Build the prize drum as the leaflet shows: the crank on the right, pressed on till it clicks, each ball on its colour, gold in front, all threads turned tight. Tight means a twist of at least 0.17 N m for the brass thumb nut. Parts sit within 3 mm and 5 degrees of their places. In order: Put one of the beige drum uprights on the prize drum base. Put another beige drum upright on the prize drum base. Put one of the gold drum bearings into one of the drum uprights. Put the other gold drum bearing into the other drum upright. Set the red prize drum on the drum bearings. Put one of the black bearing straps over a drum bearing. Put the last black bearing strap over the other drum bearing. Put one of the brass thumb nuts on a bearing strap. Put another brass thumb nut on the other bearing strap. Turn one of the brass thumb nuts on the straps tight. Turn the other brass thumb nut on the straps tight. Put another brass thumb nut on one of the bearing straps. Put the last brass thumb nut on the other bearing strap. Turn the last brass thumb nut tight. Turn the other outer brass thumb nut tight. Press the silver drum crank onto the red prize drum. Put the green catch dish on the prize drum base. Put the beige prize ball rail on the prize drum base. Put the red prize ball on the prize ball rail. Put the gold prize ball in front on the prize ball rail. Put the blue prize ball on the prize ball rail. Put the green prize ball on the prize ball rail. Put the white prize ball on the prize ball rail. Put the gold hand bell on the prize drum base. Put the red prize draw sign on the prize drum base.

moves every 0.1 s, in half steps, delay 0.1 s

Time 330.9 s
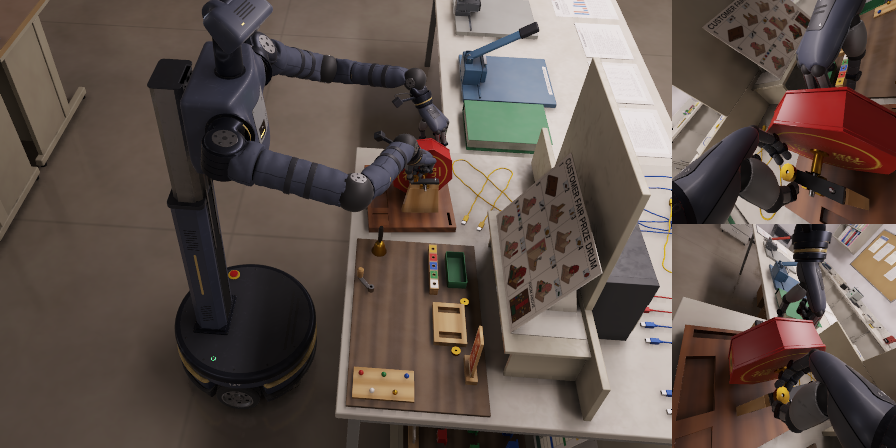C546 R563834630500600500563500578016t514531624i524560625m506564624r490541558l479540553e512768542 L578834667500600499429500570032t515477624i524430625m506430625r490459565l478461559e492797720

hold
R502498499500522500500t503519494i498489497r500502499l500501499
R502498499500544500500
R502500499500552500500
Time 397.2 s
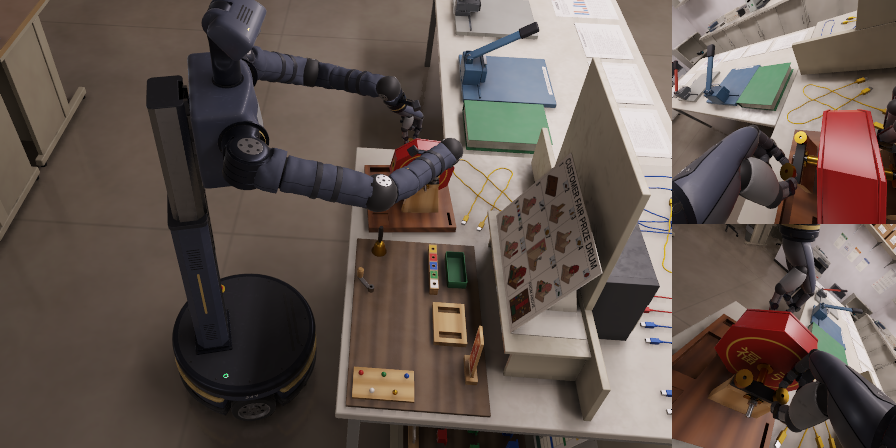C546 R579834630500600502509498600009t516530624i516563625m507545563r490543556l478542551e527773547 L562829668499597478424485436010t515471624i515437625m507455562r490457556l478459551e480795711

hold
hold
hold
L501510502499500498500
L501520502499498496500
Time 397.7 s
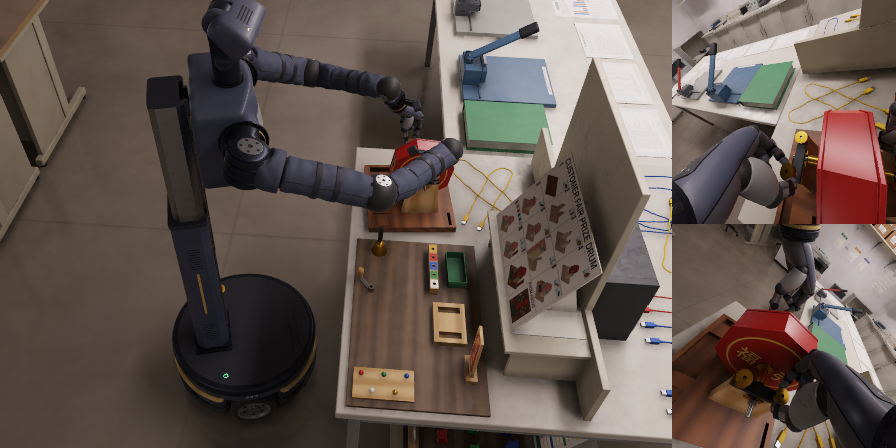C546 R579834630500600502509498600009t516530624i516563625m507545563r490543556l478542551e527773547 L562829668499598478425485436010t515471624i515437625m507455562r490457556l478459551e480795710

L500518500
L500508500
L500504500
L500504500
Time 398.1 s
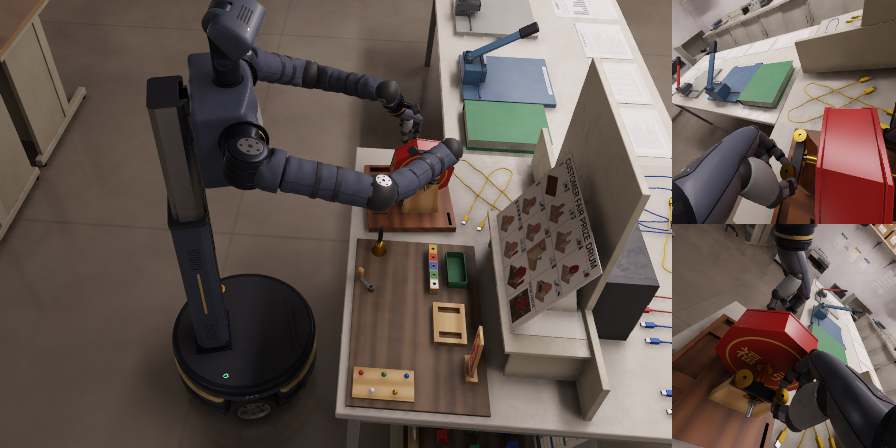C546 R579834630500600502509498600009t516530624i516563625m507545563r490543556l478542551e527773547 L562832669501597477425486435010t515471624i515437625m507455562r490457556l478459551e479797710

hold
L499502498
hold
L501502497
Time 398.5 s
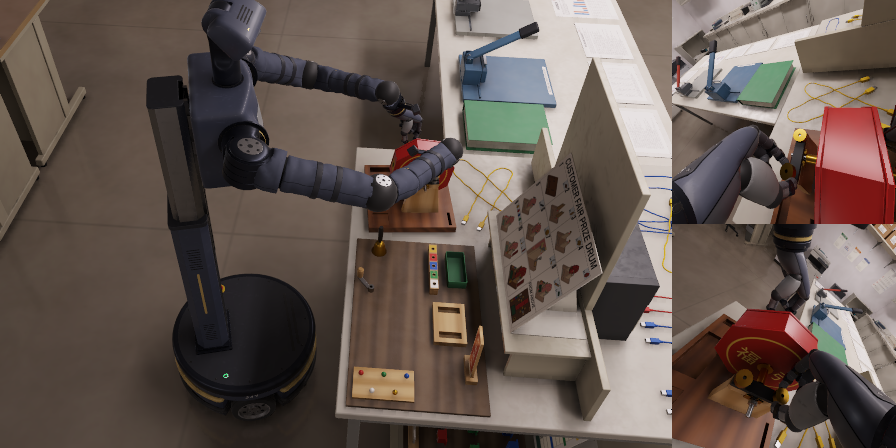C546 R579834630500600502509498600009t516530624i516563625m507545563r490543556l478542551e527773547 L562832669501597477425486435010t515471624i515438625m507455562r490457556l478459551e478797710

L501502497
hold
L499502498
hold
L500502500504500499500
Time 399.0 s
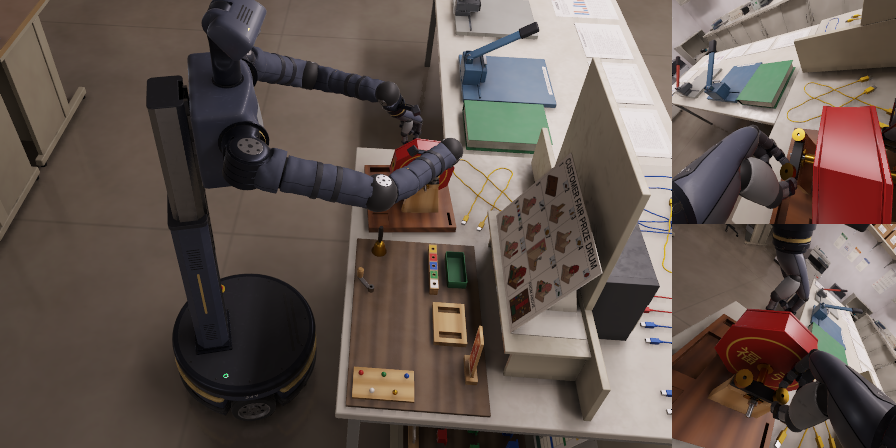C546 R579834630500600502509498600009t516530624i516563625m507545563r490543556l478542551e527773547 L562833668501597477425486435010t515471624i515437625m507455562r490457556l478459551e479797710

L500500500508500499500
L501500497513500500500
L500502496515500499500e512490493
L501502497511500500500
